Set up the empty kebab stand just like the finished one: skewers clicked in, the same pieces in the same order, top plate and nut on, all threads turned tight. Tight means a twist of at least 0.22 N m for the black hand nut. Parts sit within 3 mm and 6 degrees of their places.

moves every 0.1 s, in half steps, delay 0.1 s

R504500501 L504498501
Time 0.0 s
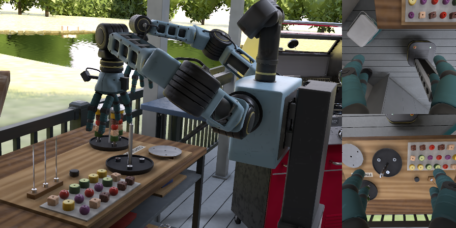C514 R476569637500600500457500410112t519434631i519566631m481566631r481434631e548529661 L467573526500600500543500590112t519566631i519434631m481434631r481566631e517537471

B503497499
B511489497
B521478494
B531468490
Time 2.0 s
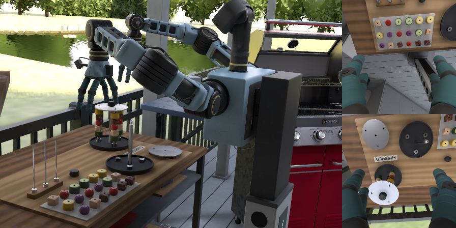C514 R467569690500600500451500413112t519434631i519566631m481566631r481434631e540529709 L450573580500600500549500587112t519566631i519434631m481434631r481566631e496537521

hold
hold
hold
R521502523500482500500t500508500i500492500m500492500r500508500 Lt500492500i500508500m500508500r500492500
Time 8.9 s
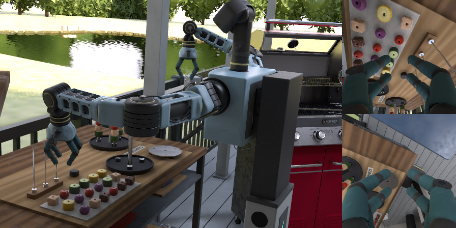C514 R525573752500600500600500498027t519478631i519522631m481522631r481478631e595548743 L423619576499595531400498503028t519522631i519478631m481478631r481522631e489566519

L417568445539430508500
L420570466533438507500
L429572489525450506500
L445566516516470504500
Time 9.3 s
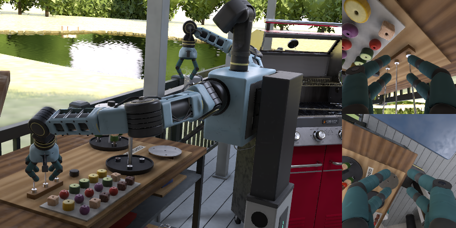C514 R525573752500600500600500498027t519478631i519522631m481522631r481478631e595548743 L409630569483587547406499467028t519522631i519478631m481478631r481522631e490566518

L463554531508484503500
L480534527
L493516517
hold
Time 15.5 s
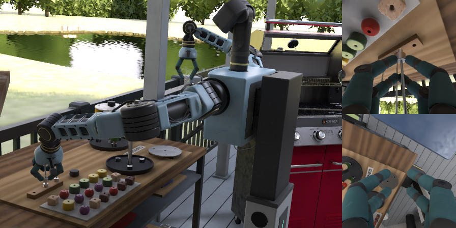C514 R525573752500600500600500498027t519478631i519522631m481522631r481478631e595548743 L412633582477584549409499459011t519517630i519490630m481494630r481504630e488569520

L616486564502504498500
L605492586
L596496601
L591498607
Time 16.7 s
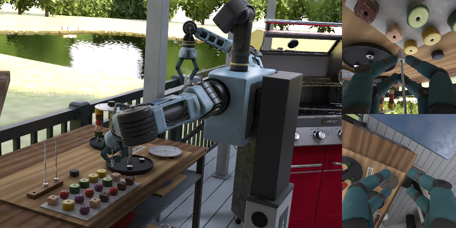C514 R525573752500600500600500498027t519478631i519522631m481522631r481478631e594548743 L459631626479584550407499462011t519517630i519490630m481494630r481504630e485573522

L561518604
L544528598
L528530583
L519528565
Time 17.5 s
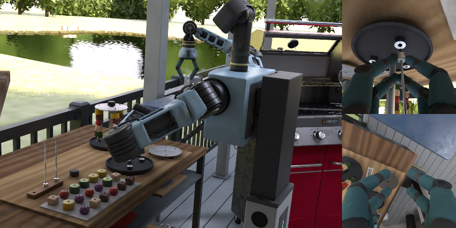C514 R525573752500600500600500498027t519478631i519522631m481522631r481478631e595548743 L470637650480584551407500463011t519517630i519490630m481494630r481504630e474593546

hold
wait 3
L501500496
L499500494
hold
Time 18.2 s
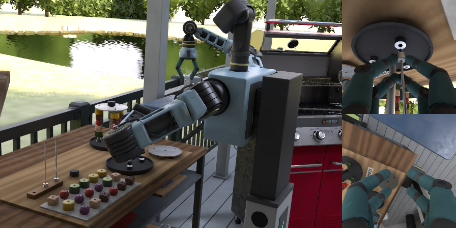C514 R525573752500600500600500498027t519478631i519522631m481522631r481478631e595548743 L470637650480584551407500463011t519517630i519490630m481494630r481504630e474593546

hold
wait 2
L504502499499500504500
L506506501497500510500
L508508501496500512500
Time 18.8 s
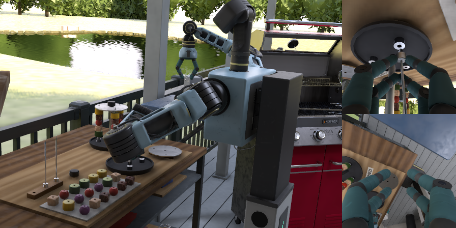C514 R525573752500600500600500498027t519478631i519522631m481522631r481478631e595548743 L470637650479584551407500463011t519517630i519490630m481494630r481504630e475593546

L506510501
L504512501
L502514498
L502514498
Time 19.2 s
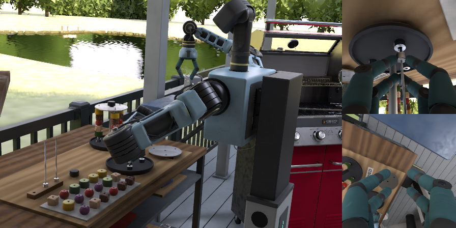C514 R525573752500600500600500498027t519478631i519522631m481522631r481478631e595548743 L471639650475583549407495463011t519517630i519490630m481494630r481504630e475595547

L502514498i500522488
L502512498
L500510498
hold
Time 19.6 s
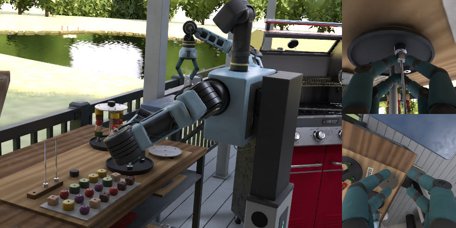C514 R525573752500600500600500498027t519478631i519522631m481522631r481478631e595548743 L471642650475583549407495463011t519517630i519490630m481494630r481504630e475596547

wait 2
Lt500493498i500513494m500512494r500488494
Lt500499500i500501500m500501500r500499500
Lt500502500i500498500m500498500r500502500
Lt500502500i500498500m500498500r500502500
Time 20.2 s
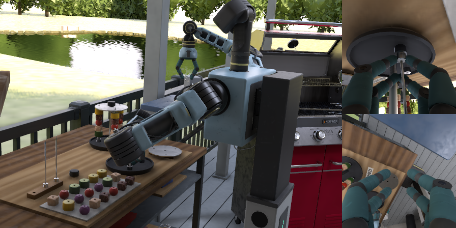C514 R525573752500600500600500498027t519478631i519522631m481522631r481478631e595548743 L471642650475583549407495463012t519518630i519490631m481493630r481505631e475596547

hold
L502500498
L500496498502500498500
L499490496503500492500t500497500
L497482495503500490500i500504500m500504500r500497500
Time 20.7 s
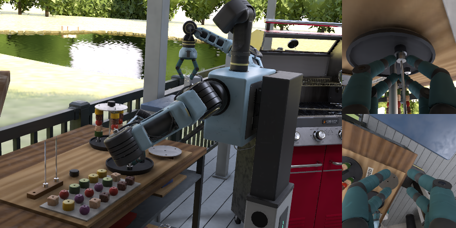C514 R525573752500600500600500498027t519478631i519522631m481522631r481478631e594548743 L471642650475583549407495463016t519520630i519487631m481491631r481507631e475596547

L495478493t500496500
L497478495t500501500i500499500
L498482498500500498500t500496499i500506497m500506497r500494497
Lt500491497i500515493m500514493r500486493
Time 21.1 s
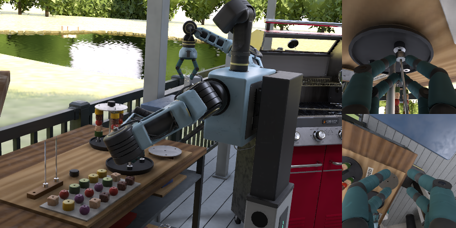C514 R525573752500600500600500498027t519478631i519522631m481522631r481478631e595548743 L470639650479584550407499463015t519518631i519488631m481493631r481506631e475594546

L500496498t500485494i500522489m500521488r500479487
L500504498t500488495i500518491m500517490r500482489
L500510498t500492497i500511495m500511494r500488494
L500516498t500499500i500506498m500510495r500490495
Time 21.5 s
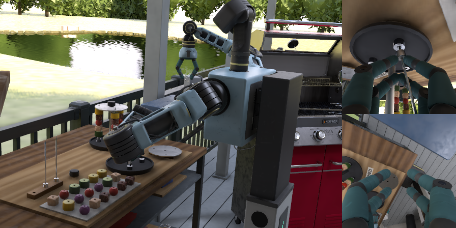C514 R525573752500600500600500498027t519478631i519522631m481522631r481478631e595548743 L470638650480584550407500463001t519512628i519494628m481494630r481505630e475594546

L498518498t500497500i500508497m500512494r500487494
L498520498t500495499i500510496m500515493r500485493
L498520498t500495498i500513494m500517491r500483491
L496524497t500494497i500515492m500519490r500481489
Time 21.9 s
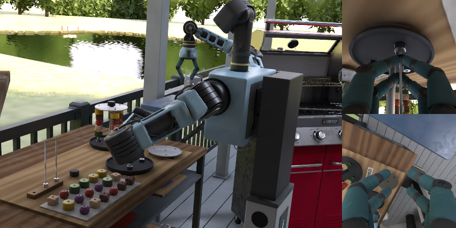C514 R525573752500600500600500498027t519478631i519522631m481522631r481478631e594548743 L470640650480584551407500462001t519511629i519494629m481494630r481505630e475594546

Lt500492496i500516491m500521488r500479487
Li500516492r500479488
Lt500492497
hold
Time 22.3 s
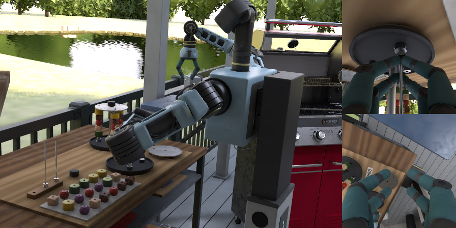C514 R525573752500600500600500498027t519478631i519522631m481522631r481478631e594548743 L471641650479584551407500463000t518511628i519495628m481494630r481504630e475595546

hold
L497508495r500480488e498494498
L497500495t500495499i500510496m500514492r500487492
L497494495t500503501i500497500m500499498r500502498
L497490495t500509503i500486503m500487501r500514501
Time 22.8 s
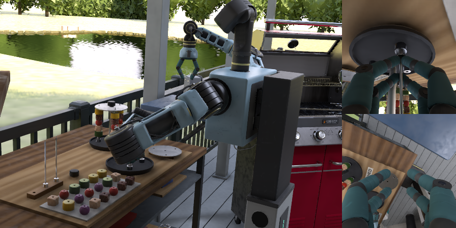C514 R525573752500600500600500498027t519478631i519522631m481522631r481478631e594548743 L471641650480584550407500462000t518511628i519494628m481494630r481505630e475594546

L499488496t500511503i500485503m500485501r500515501
L503488494i500486502
L511484481i500494501
L515476466i500497500m500497500r500504500
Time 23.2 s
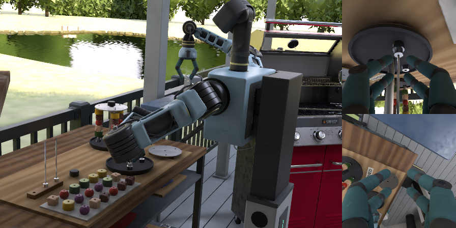C514 R524573752500600500600500498027t519478631i519522631m481522631r481478631e594548743 L470639650479584550407500462024t518521631i519481631m481481631r481518631e475593546

L522464445492500497500m500498500
L523454427487500494500
L506456408485500494500
L481464394489500494500
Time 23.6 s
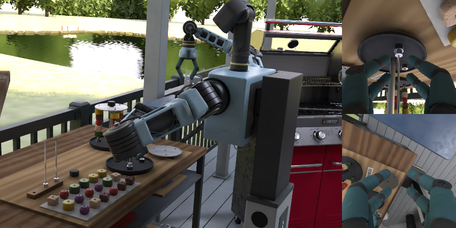C514 R525573752500600500600500498027t519478631i519522631m481522631r481478631e595548743 L473634642480586548407500462028t518521631i519478631m481478631r481522631e476589540

L452478388494500497500
L432488387500500500500
L420494387504500503500
L415496388
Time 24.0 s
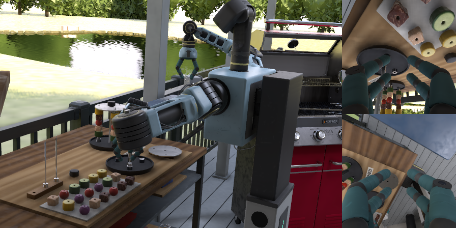C514 R525573752500600500600500498027t519478631i519522631m481522631r481478631e595548743 L467630625482588544407500462028t518522631i519478631m481478631r481522631e483575525

L413498388506498503500
L415498390506498503500
L415498390506498503500
L413498390506498503500
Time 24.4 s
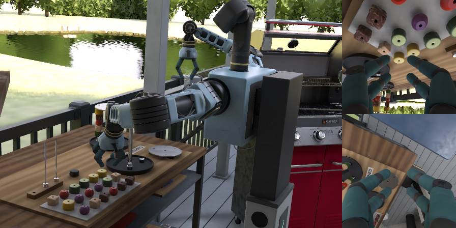C514 R525573752500600500600500498027t519478631i519522631m481522631r481478631e595548743 L453630608481586547407500462028t518522631i519478631m481478631r481522631e495562515

L410502396505498505500e526486488
L403506403505498505500
L394516422
L385526445502496502500
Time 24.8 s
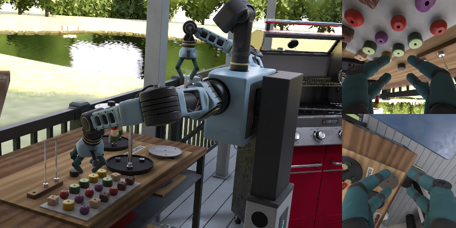C514 R525573752500600500600500498027t519478631i519522631m481522631r481478631e595548743 L438630591479584550408500461028t518522631i519478631m481478631r481522631e500558512

L383536473
L385540495500494502500
L406538508
L428530512
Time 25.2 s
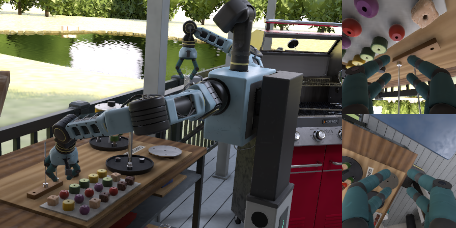C514 R524573752500600500600500498027t519478631i519522631m481522631r481478631e595548743 L418635584478584550408500460028t518522631i519478631m481478631r481522631e492566517

L458518510498496502500
hold
hold
L502500502500500500500
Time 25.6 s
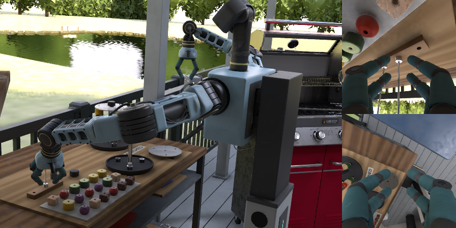C514 R524573752500600500600500498027t519478631i519522631m481522631r481478631e595548743 L408639585477584549409500458028t518522631i519478631m481478631r481522631e486572522

hold
hold
hold
L496510514t500499500i500501500m500501500r500499500
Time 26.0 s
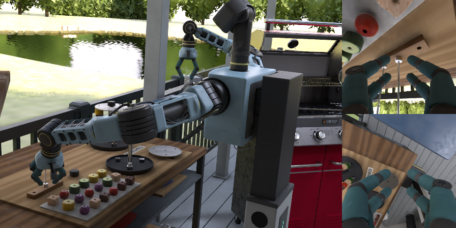C514 R525573752500600500600500498027t519478631i519522631m481522631r481478631e595548743 L408639586477584550409500458028t518522631i519478631m481478631r481522631e486572522

L490520529
L482528542
L481528546i500501500m500501500
L482524542
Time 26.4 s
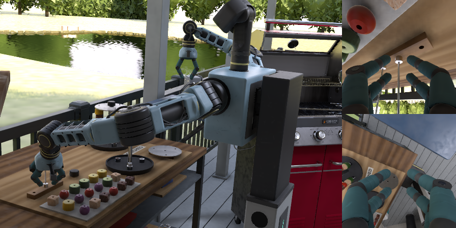C514 R525573752500600500600500498027t519478631i519522631m481522631r481478631e595548743 L407641589477584550409500458026t518521631i519478631m481479631r481521631e483575525

L487516536
L493508523
L496502512
hold
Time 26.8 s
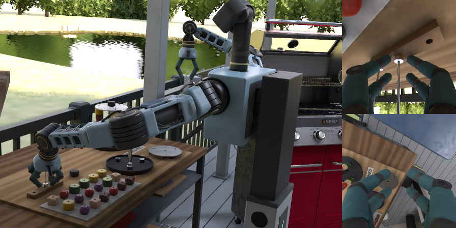C514 R525573752500600500600500498027t519478631i519522631m481522631r481478631e595548743 L404645596477584550409500458026t518520631i519479631m481479631r481521631e480578529

Lt501495500i500505500m500505500r500495500
hold
Lt500495500r500495500
Lt500495500i500505500m500505500r500495500
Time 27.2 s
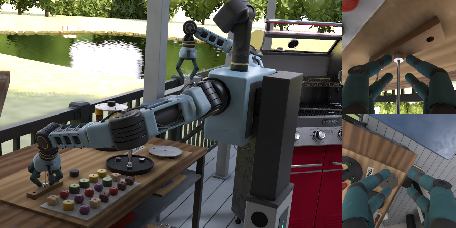C514 R525573752500600500600500498027t519478631i519522631m481522631r481478631e595548743 L404645596477584549409500458020t519518631i519482631m481482631r481518631e479578530

Lt500495500i500505500m500505500r500495500
Lt500494500r500495500
Lt500500499i500499500m500505500r500495500
Lt500500499m500505500r500495500
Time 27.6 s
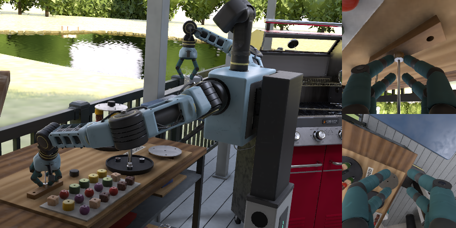C514 R525573752500600500600500498027t519478631i519522631m481522631r481478631e595548743 L404645596477584549409500458014t518514632i519485632m481487631r481513631e479578530

Lr500495500
Lm500505500r500495500
Li500501500m500503500r500498500
Lt500494498i500509497m500507496r500493496
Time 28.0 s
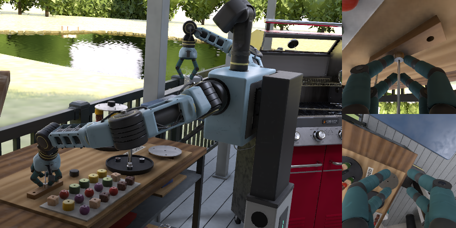C514 R525573752500600500600500498027t519478631i519522631m481522631r481478631e595548743 L404645596477584549409500458015t518515631i519484631m481492631r481507631e479579530

Lt500489495i500517493m500515491r500485491
Lt500485493i500523489m500520488r500480488
hold
L502496498
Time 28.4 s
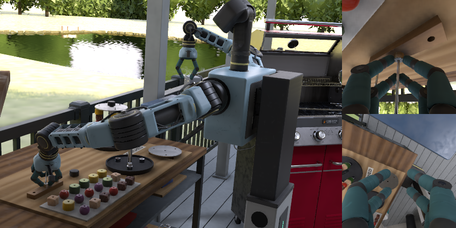C514 R525573752500600500600500498027t519478631i519522631m481522631r481478631e595548743 L404645596477584549409500458011t518513630i519486631m481494630r481505630e479579530

L502492498t500488495i500522490
L502482498t500490496i500519491m500516491r500484491
L502472498t500494498i500512495m500509495r500491495
L502464498t500496499i500510497m500507497r500493497
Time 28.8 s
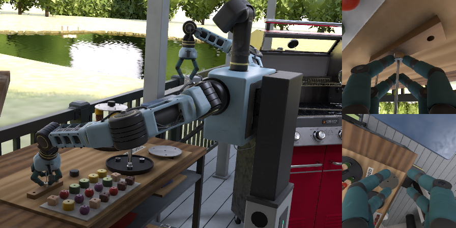C514 R524573752500600500600500498027t519478631i519522631m481522631r481478631e595548743 L404644596477584549409500458011t518513630i519486631m481494630r481505630e480578530

L502462500
L502466500
L502472500t500494498i500510496
hold
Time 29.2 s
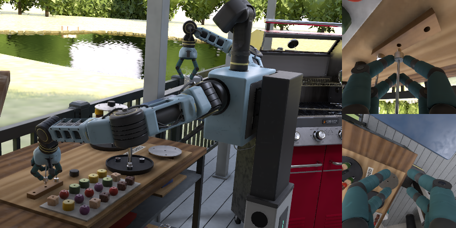C514 R525573752500600500600500498027t519478631i519522631m481522631r481478631e595548743 L404639596477584549409500458012t518514631i519486631m481494630r481506630e480576529

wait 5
L502498500
hold
hold
L528490488
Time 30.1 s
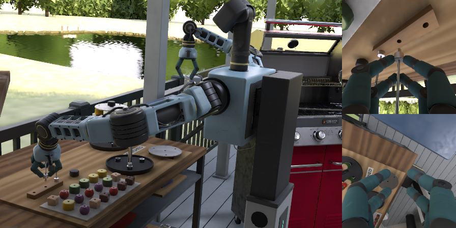C514 R525573752500600500600500498027t519478631i519522631m481522631r481478631e595548743 L404637596477584549409500458012t518514631i519486631m481494630r481506630e480576528

L558482474500502500500
L594472467500506500500
L617468475500512500500i500511496m500509496r500491496
L618472511500530500500t500492497i500514494m500511494r500489494
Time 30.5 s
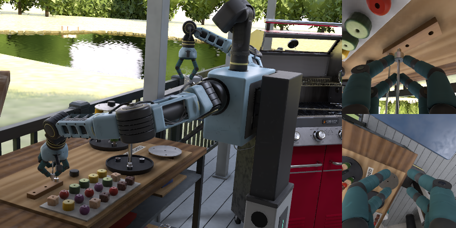C514 R524573752500600500600500498027t519478631i519522631m481522631r481478631e595548743 L413634592477584550409499459012t518514631i519486631m481494630r481506630e485572523

L605480554500548500500t500491496i500516493m500513493r500487493
L587490594500562498500t500489496i500518492m500515492r500485492
L574498618500566498500t500488495i500520491m500517491r500483491
L564500631500566498500t500490496i500518492m500515492r500485492
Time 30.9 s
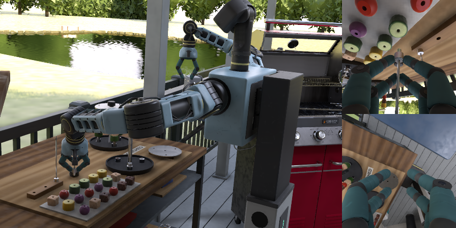C514 R525573752500600500600500498027t519478631i519522631m481522631r481478631e594548743 L430631601490584553401499483011t518513630i519486631m481494630r481505630e490567518

L557500634500566500500t500494498i500511495m500508496r500492496
L552498629502568500500t500495499i500510496m500507497r500493497
L544500624502570500500e431552599
L537500621502572500500
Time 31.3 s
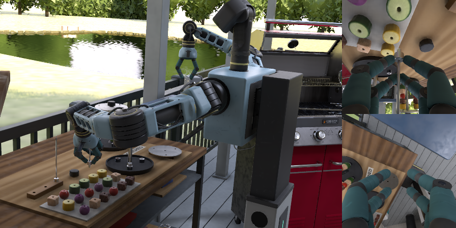C514 R525573752500600500600500498027t519478631i519522631m481522631r481478631e595548743 L439631622511584553402500521012t518514631i519486631m481494630r481506630e480577529

L531504622500572500500
L527504621500572500500t500493497i500511496m500509496r500491496
L527504621500572500500t500491497i500513495m500511495r500489495
L529504620500572500500t500490496i500515493m500513493r500487493
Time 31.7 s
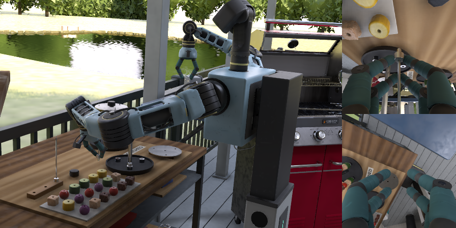C514 R524573752500600500600500498027t519478631i519522631m481522631r481478631e595548743 L445632642532584544419500558012t518514631i519486631m481494630r481506630e469584549

L535506616502570502500t500489495i500518492m500515492r500485492
L549512606502564502500t500488495i500520491m500517491r500483491
L561520590502556502500t500487494i500522489m500519489r500481489
L567522568500544502500
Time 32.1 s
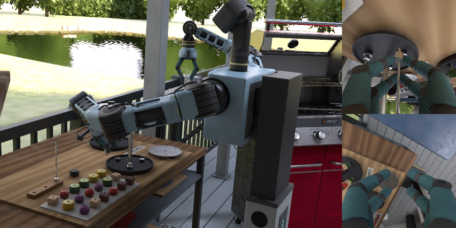C514 R525573752500600500600500498027t519478631i519522631m481522631r481478631e595548743 L451634660547583529447500585011t518513630i519486631m481494630r481505630e465586576

L560520547500532502500
L541514526500518502500t500492497i500515494m500512494r500488494
L521508511502510500500t500495499i500510496m500507497r500493497
L508502501
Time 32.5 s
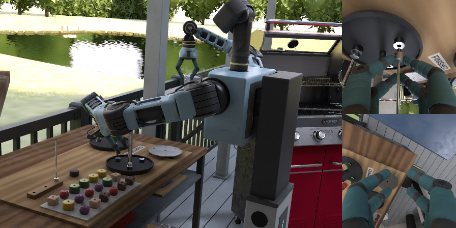C514 R525573752500600500600500498027t519478631i519522631m481522631r481478631e595548743 L460637668551584520464500593011t518513630i519486631m481494630r481505630e467586588

hold
hold
L501498496500498500500
hold
hold
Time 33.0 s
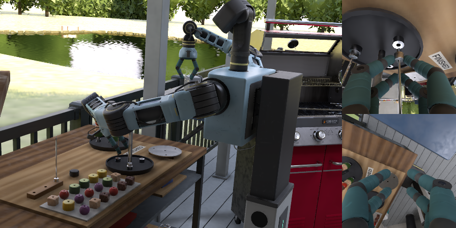C514 R525573752500600500600500498027t519478631i519522631m481522631r481478631e595548743 L460637668551584520465500593012t518514631i519486631m481494630r481506630e467587589

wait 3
L501500496
hold
hold
L501500496
L501504494504500501500
L501508494
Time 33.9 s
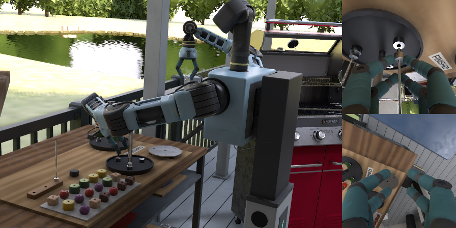C514 R525573752500600500600500498027t519478631i519522631m481522631r481478631e595548743 L460637668551584520464500593012t518514631i519486631m481494630r481506630e467587589

L501512496504500499500
L503512496
L502514498
L502514498
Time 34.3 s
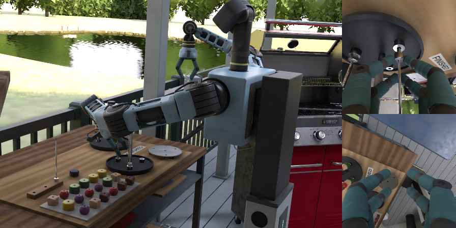C514 R525573752500600500600500498027t519478631i519522631m481522631r481478631e595548743 L460639668551583522464498593012t518514631i519486631m481494630r481506630e467588588

L503514496
L503512496
L501508496t500493497i500509496
hold
